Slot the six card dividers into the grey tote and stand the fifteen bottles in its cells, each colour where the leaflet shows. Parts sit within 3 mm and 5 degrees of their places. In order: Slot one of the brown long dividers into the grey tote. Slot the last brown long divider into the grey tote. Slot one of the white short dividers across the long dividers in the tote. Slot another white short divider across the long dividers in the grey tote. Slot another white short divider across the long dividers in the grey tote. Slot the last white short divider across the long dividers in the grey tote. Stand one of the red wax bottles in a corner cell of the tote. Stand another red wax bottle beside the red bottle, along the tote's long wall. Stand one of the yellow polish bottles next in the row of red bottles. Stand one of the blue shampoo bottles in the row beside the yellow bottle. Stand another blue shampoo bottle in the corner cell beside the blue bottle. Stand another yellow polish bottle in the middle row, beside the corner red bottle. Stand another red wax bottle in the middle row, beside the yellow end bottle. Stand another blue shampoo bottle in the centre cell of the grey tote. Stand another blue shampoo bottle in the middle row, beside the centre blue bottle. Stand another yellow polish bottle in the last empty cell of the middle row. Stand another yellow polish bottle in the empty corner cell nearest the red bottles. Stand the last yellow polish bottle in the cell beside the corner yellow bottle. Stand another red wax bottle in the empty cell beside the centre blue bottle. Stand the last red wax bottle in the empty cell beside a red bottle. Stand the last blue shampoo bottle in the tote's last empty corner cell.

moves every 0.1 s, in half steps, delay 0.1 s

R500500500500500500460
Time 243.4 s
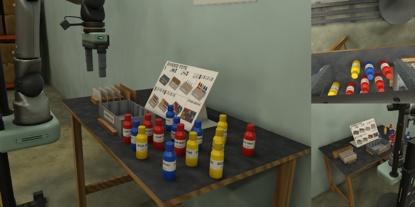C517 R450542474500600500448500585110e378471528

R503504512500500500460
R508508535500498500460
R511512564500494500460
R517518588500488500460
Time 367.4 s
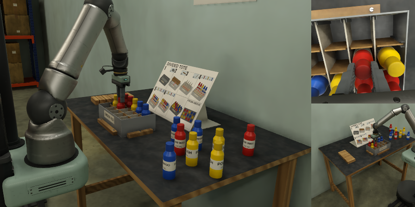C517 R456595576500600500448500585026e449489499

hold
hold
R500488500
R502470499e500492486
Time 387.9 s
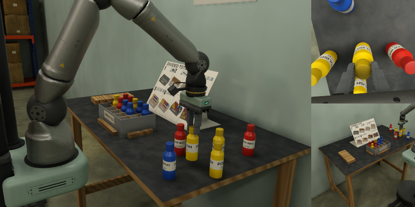C517 R531588470500600500448500585026e459481450

R492394517
R486398527
R481412545
R473432559
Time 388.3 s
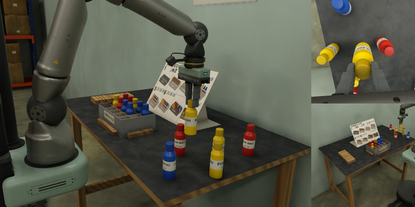C517 R528563477500600500448500585026e446475453

R464460574
R454486585
R448502591
R444508591
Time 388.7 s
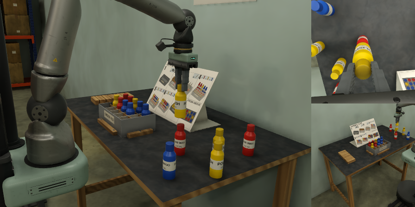C517 R518559495500600500448500585026e441473457

R438508590
R437508589
R435508585
R432508584
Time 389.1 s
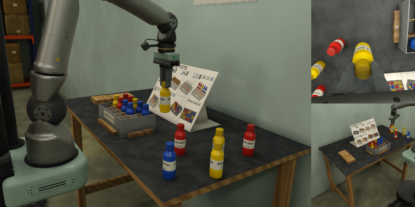C517 R506560512500600500448500585026e438473460

R429508582
R426508581e501500513
R424510578
R427516572
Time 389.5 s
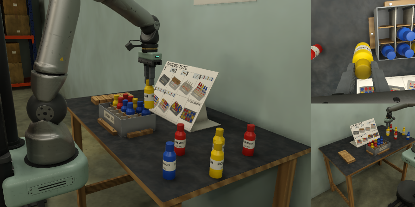C517 R490562531500600500448500585026e437473464

R434530560
R448540544
R473538524
R491530508
